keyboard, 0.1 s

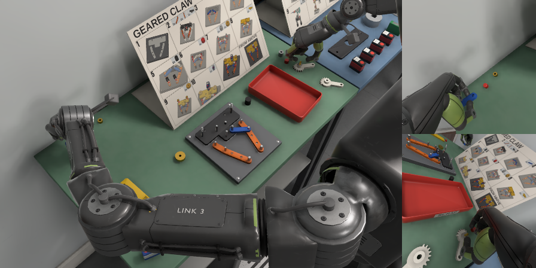R 315 885 890, -3 100 -1, -100 -3 -2, 12, tips 18 28 106, 17 66 108, 6 43 74, -10 40 66, -21 39 60. L -321 862 580, 0 100 -1, 68 -1 -74, 3, tips 18 -34 106, 19 -58 108, 7 -44 64, -9 -41 58, -21 -40 52. Base. Camera 915, 0 82 57, 100 0 0

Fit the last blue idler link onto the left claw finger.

L> d18 r9 q2 x2
